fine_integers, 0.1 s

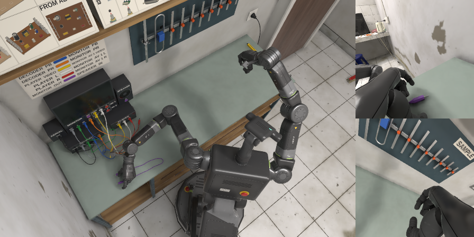R 501 58 529, 0 0 -100, 87 50 0, 8, tips 18 31 106, 18 64 108, 7 43 74, -10 40 66, -22 39 60. L -48 609 21, -37 36 -86, 85 51 -15, 45, tips 16 -5 122, 15 -86 122, 7 -44 74, -10 -40 66, -21 -39 59. Base. Camera -378 325 1604, 45 1 -89, 15 -99 6
50072,5813,52862,15728,27190,-11,797,1751,3057,10620,1795,6380,10797,661,4329,7434,-987,4013,6636,-2155,3905,5991,-4841,60865,2079,-13324,-22427,-1666,4513,1567,-507,12214,1504,-8646,12155,659,-4395,7373,-1014,-4023,6609,-2133,-3884,5930,0,0,0

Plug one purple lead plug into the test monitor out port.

50070,5779,52856,15736,27202,-1,836,1757,3085,10591,1806,6388,10808,661,4332,7446,-988,4017,6646,-2132,3906,5955,-4681,61013,1799,-13296,-22538,-1958,2887,1566,-1744,10686,1599,-7560,10757,658,-4404,7338,-1018,-4027,6628,-2115,-3951,5850,12,5,-3
